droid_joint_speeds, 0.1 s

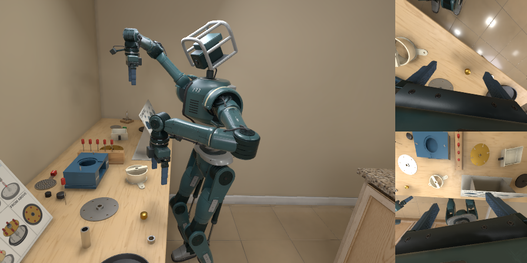R joints 139 25 -106 88 -47 98 -120, 408 -98 443, 0 0 -100, 0 -100 0, 110. L joints 58 76 -58 123 -96 94 -130, 362 327 154, 0 -1 -100, -9 100 -1, 110. Torso joints 487. Base. Camera 541 1076 606, -38 -86 -33, -93 37 8

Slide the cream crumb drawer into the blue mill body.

[0.01, -0.01, 0.00, 0.00, 0.01, 0.00, 0.01, 0.00, -0.01, 0.02, 0.00, 0.01, 0.01, -0.02, -0.01, 0.00, 0.000, 0.115, -0.049, 0.24]
